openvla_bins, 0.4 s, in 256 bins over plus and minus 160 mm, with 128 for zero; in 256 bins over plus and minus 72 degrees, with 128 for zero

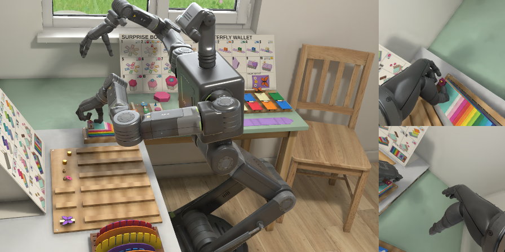R -389 -304 2054, -10 86 50, -94 8 -33, 96, tips 15 -12 123, 21 106 124, 4 106 125, -13 107 122, -28 104 102. L -402 -13 1961, -11 86 50, 98 17 -8, 17, tips 17 -24 107, 17 -70 108, 6 -44 73, -10 -40 65, -22 -40 57. Base. Camera 1060, 10 -86 -50

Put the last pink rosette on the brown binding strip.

128 128 128 128 128 128 255 128 128 128 128 128 128 128 128 128 128 128 128 128 128 128 129 122 125 128 128 128 47 128 128 128 128 128 128 128 128 128 128 128 129 129 129 130 128 128 128
